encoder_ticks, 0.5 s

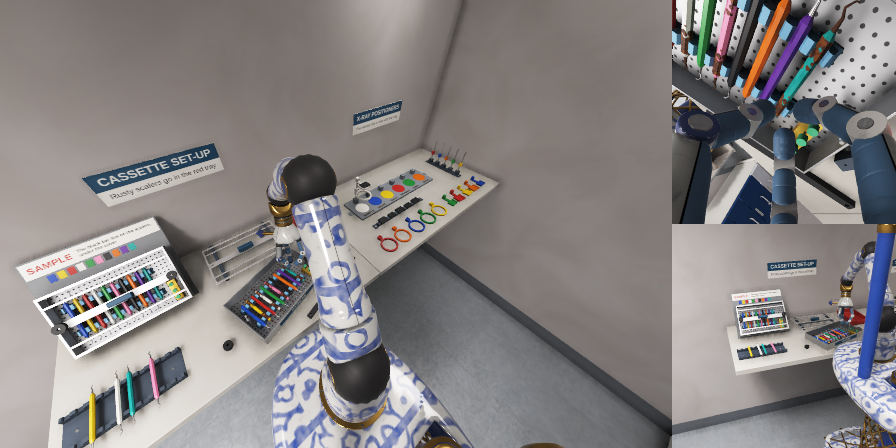R joints 19 39 7 95 1 68 61, 462 -75 78, -33 17 -93, 24 -94 -25, 17, tips 0 -16 147, 15 8 147, -14 8 147. Torso joints 556. Base. Camera 3 100 733, 55 -45 -71, -64 -77 0
2262,2487,2129,3128,2061,2818,2737,17,0,-16,147,15,8,147,-14,8,147,556,0,0,2048

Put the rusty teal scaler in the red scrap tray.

2261,2495,2126,3131,2064,2802,2745,17,0,-17,147,15,8,146,-14,9,147,556,0,0,2048
